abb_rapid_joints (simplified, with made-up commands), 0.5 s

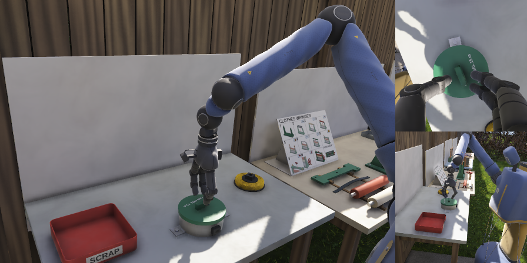R joints 142 21 -130 119 -52 33 -144, 645 -74 111, 1 0 -100, 82 -57 0, 40, tips 0 -33 177, 15 30 178, -15 30 178. Torso joints 494. Base. Camera 173 678 652, 53 -78 -35, -81 -58 6
MoveAbsJ [141.7,21.2,-130.5,118.6,-52.1,33.1,-143.6], v10, fine, tool0;
g_MoveTo 40.1;
Set_thumb [0.0,-32.5,176.7];
Set_index [15.2,30.1,178.1];
Set_middle [-15.2,30.0,178.2];
Set_torso [494.5];
Set_base [0.0,0.0,0.0];

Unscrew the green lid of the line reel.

MoveAbsJ [138.1,23.5,-125.3,118.1,-58.2,31.8,-87.4], v50, fine, tool0;
g_MoveTo 42.0;
Set_thumb [0.0,-33.1,176.6];
Set_index [15.2,30.8,178.1];
Set_middle [-15.2,31.1,178.2];
Set_torso [495.8];
